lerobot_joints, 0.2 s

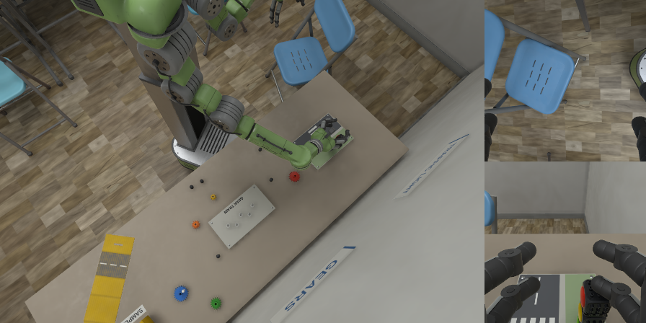R joints 3 1 46 29 96 -72 13, 634 -11 163, 46 83 -33, 88 -48 2, 50, tips 18 -33 147, 18 33 147, -18 32 146, -18 -33 147. L joints 65 -42 53 110 70 -140 52, 260 427 213, 33 6 -94, -51 -83 -23, 126, tips 18 74 147, 18 -74 147, -18 -74 147, -18 74 147. Torso joints 780. Base. Camera 412 -576 1163, -9 28 -96, 93 36 2
{"right_j1.pos": 2.8, "right_j2.pos": 1.5, "right_j3.pos": 46.1, "right_j4.pos": 28.7, "right_j5.pos": 95.6, "right_j6.pos": -71.8, "right_j7.pos": 13.0, "right_grip.pos": 39, "right_thumb_x.pos": 18.4, "right_thumb_y.pos": -32.9, "right_thumb_z.pos": 146.5, "right_index_x.pos": 18.4, "right_index_y.pos": 32.8, "right_index_z.pos": 146.8, "right_middle_x.pos": -18.4, "right_middle_y.pos": 32.2, "right_middle_z.pos": 146.0, "right_ring_x.pos": -18.4, "right_ring_y.pos": -32.7, "right_ring_z.pos": 146.6, "left_j1.pos": 65.2, "left_j2.pos": -42.1, "left_j3.pos": 53.2, "left_j4.pos": 110.0, "left_j5.pos": 70.3, "left_j6.pos": -139.6, "left_j7.pos": 51.9, "left_grip.pos": 100, "left_thumb_x.pos": 18.4, "left_thumb_y.pos": 74.0, "left_thumb_z.pos": 146.6, "left_index_x.pos": 18.4, "left_index_y.pos": -74.1, "left_index_z.pos": 146.5, "left_middle_x.pos": -18.4, "left_middle_y.pos": -74.1, "left_middle_z.pos": 146.5, "left_ring_x.pos": -18.4, "left_ring_y.pos": 74.1, "left_ring_z.pos": 146.5, "t1.pos": 780.0, "forward.pos": 0.0, "left.pos": 0.0, "turn_left.pos": 0.0}

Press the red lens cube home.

{"right_j1.pos": 2.8, "right_j2.pos": 2.2, "right_j3.pos": 45.2, "right_j4.pos": 27.6, "right_j5.pos": 95.2, "right_j6.pos": -71.9, "right_j7.pos": 13.5, "right_grip.pos": 39, "right_thumb_x.pos": 18.4, "right_thumb_y.pos": -32.6, "right_thumb_z.pos": 146.8, "right_index_x.pos": 18.4, "right_index_y.pos": 33.3, "right_index_z.pos": 146.8, "right_middle_x.pos": -18.4, "right_middle_y.pos": 34.3, "right_middle_z.pos": 147.0, "right_ring_x.pos": -18.4, "right_ring_y.pos": -32.6, "right_ring_z.pos": 146.8, "left_j1.pos": 64.9, "left_j2.pos": -42.0, "left_j3.pos": 53.4, "left_j4.pos": 109.9, "left_j5.pos": 70.2, "left_j6.pos": -139.7, "left_j7.pos": 52.3, "left_grip.pos": 100, "left_thumb_x.pos": 18.4, "left_thumb_y.pos": 74.0, "left_thumb_z.pos": 146.6, "left_index_x.pos": 18.4, "left_index_y.pos": -74.1, "left_index_z.pos": 146.5, "left_middle_x.pos": -18.4, "left_middle_y.pos": -74.1, "left_middle_z.pos": 146.5, "left_ring_x.pos": -18.4, "left_ring_y.pos": 74.1, "left_ring_z.pos": 146.5, "t1.pos": 779.2, "forward.pos": 0.1, "left.pos": 0.0, "turn_left.pos": 0.0}
